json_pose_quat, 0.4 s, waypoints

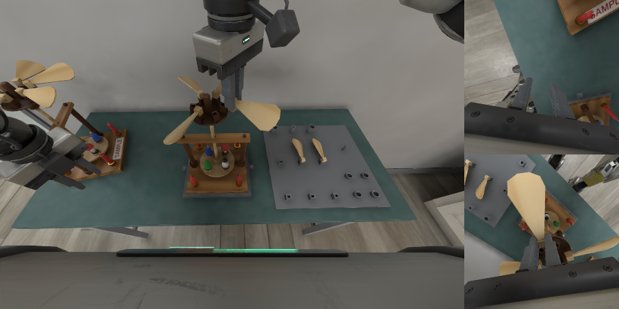R 371 -2 1133, -3 -2 -100, -81 59 1, 12. L 270 360 982, 0 0 -100, 89 -46 0, 34. Base. Head 0 57. Camera 110 0 1333, 55 0 -84, 0 -100 0
{"right": {"position": [0.371, -0.002, 1.133], "rotation": [0.016, 0.454, -0.891, 0.003], "gripper": 0.012}, "left": {"position": [0.270, 0.360, 0.982], "rotation": [0.001, 0.854, 0.520, 0.001], "gripper": 0.034}, "base": [0.000, 0.000, 0.000], "head": [0.001, 0.994]}

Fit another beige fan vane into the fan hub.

{"right": {"position": [0.362, 0.037, 1.152], "rotation": [0.019, 0.316, -0.949, 0.006], "gripper": 0.000}}
